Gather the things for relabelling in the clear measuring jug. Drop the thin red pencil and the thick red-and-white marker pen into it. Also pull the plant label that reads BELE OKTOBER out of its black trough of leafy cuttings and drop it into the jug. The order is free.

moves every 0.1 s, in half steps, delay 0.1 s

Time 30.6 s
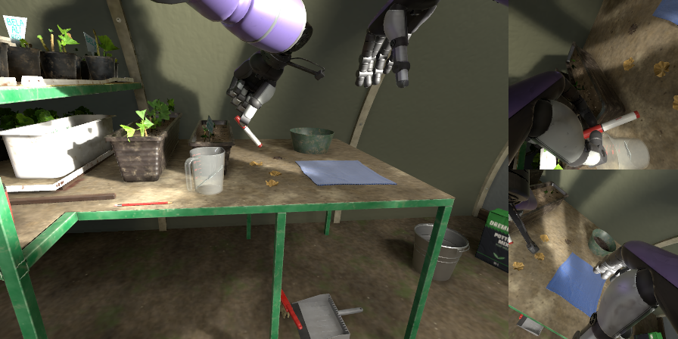C518 R590497455500600500487500599168t526482716i537682718m507683719r478684713l451681680e690479367 L483533483449585488517496401002t529439696i531400699m511421610r482424598l461426589e470453346

L403466493492500523500
L406474485494500525500
L417500470495500528500
L434528457498500531500
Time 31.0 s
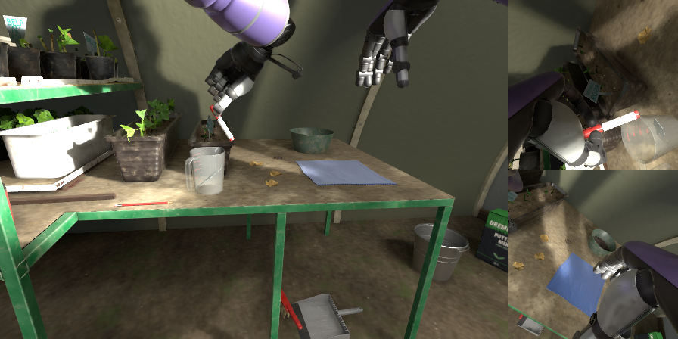C518 R590497455500600500487500599168t526482716i537682718m507683719r478684713l451681680e690479367 L461526481435574483518493402002t529439696i531400699m511421610r482424598l461426589e465450345

L467560453499502527500
L495578458501502522500e542546501
L510578470501502515500e557542513
L513570479499500510500
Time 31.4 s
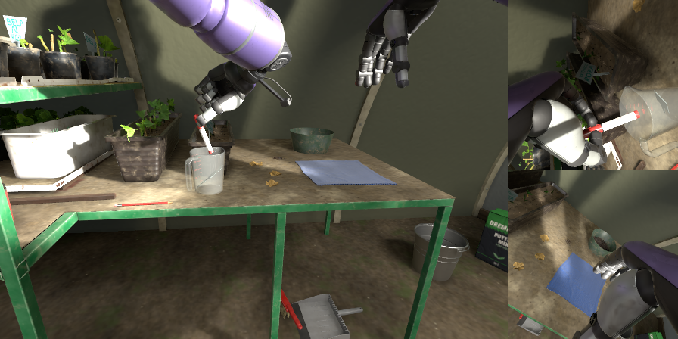C518 R590497455500600500487500599168t526482716i537682718m507683719r478684713l451681680e689479367 L454539472423562485517497402002t529439696i531400699m511421610r482424598l461426589e464459341

L511558487499500504500
L508548490
L502524494
L501506496t503489496i502511495
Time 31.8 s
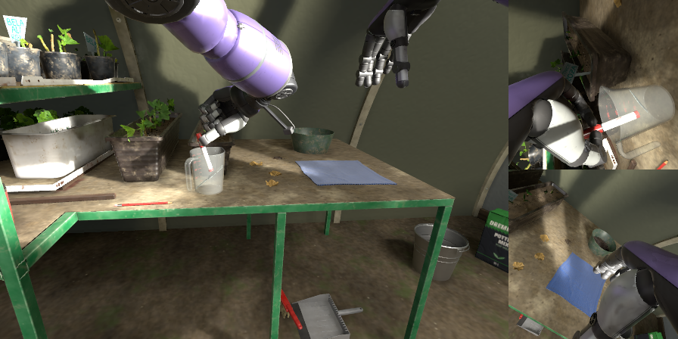C518 R590497455500600500487500599168t526482716i537682718m507683719r478684713l451681680e690479367 L455551470421559484518497402002t529439696i531400699m511421610r482424598l461426589e469464341

hold
L502498494t502492497i501507496
Lt501495499i501504498
L501496496t500498499i500502499
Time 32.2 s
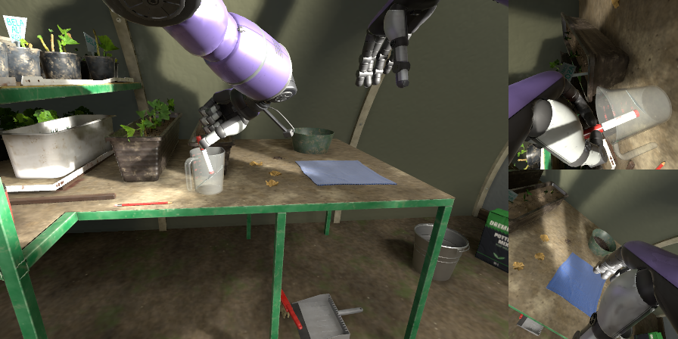C518 R590497455500600500487500599168t526482716i537682718m507683719r478684713l451681680e690479367 L455551470421560484517497402002t530439696i531400698m511421610r482424598l461426589e468464340

L501494498t500501500i500499500l500500501
Lt500502500i500499500l500500501
Lt500503500i500497500l501500500
Lt500504500i500496500l501500500
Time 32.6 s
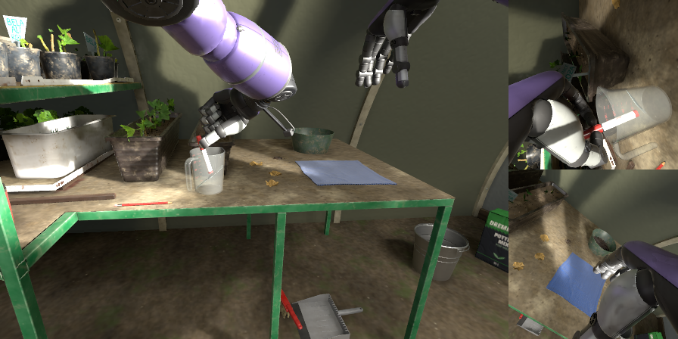C518 R590497455500600500487500599168t526482716i537682718m507683719r478684713l451681680e690479367 L455551470421560484517497402005t530441696i531398699m511421610r482424598l460426589e468464341

Lt500507500i499491499m500502509r501504505l502503506
Lt500504500i499493499m500501510r500502505l502504509
L499494496t500501500m500501510r500503511l501502505
L494478494501500498500m500500510r500502506l502504506
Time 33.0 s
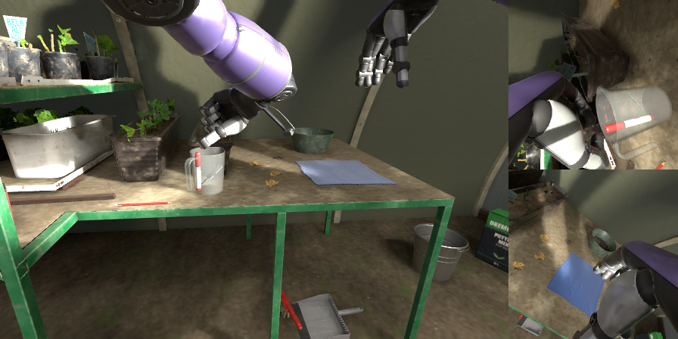C518 R590497455500600500487500599168t526482716i537682718m507683719r478684713l451681680e690479367 L455551470421560484517497402015t530447696i530390698m511423619r482427603l462430596e468463340

L484460491501500496500m499501509r500501504l502503505
L461468478503500486500m500501506r500500504
L436490464503498473500m500500503r500500504l501500503e437488468
L414512454504498468500i500501500r500500504e421492453
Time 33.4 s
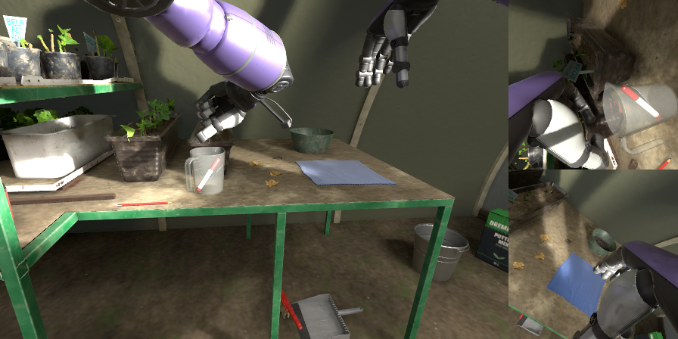C518 R591497455500600500487500599168t526482716i537682718m507683719r478684713l451681680e690479367 L451545467425565487516498401013t530446696i530389698m511424628r483429611l463433601e454460333

L408522454505498466500r500500503l500499502
L408530453506498464500m500500501r500501503l500499502
L411530456508498465500
L412536454508498465500
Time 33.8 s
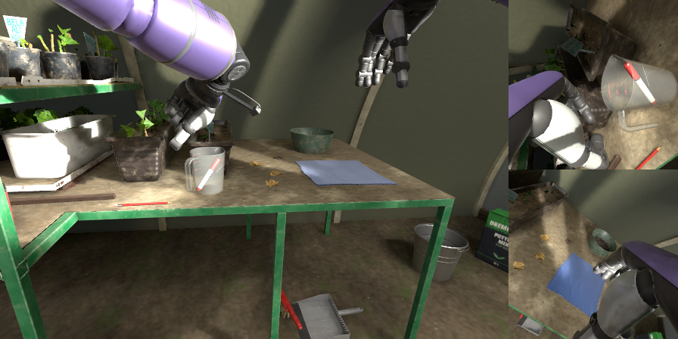C518 R590497455500600500487500599168t526482716i537682718m507683719r478684713l451681680e689479367 L433552458444582490515498401013t530446696i530389698m511424629r483429615l463432604e433460315

L416546455508498465500e459504446
L417552458509498465500e467504453
L423552460509498467500
L430550458510498470500
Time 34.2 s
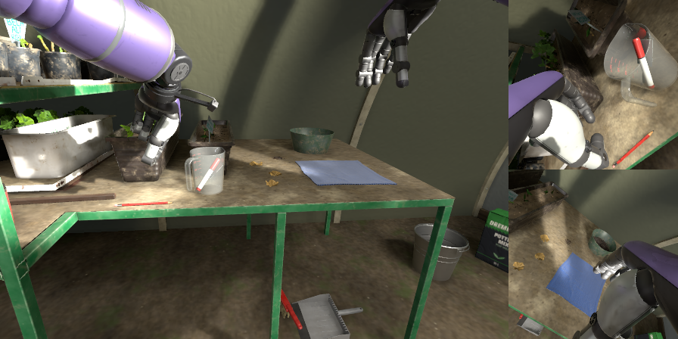C518 R590497455500600500487500599168t526482716i537682718m507683719r478684713l451681680e690479367 L417564449467594494515499401013t530446696i530389698m511424629r483430615l463432604e421459300

L435542460512498470500
L441538461513498475500
L448534466511498478500
L463538473508498484500
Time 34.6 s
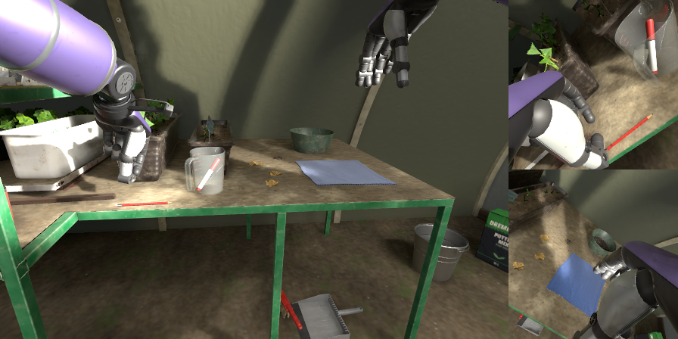C518 R590497455500600500487500599168t526482716i537682718m507683719r478684713l451681680e690479367 L406574442487599500515502401013t530446696i530389698m511424629r483430615l463432604e416460289

L474536483507498492500
L491526491505498497500
L497508495
hold
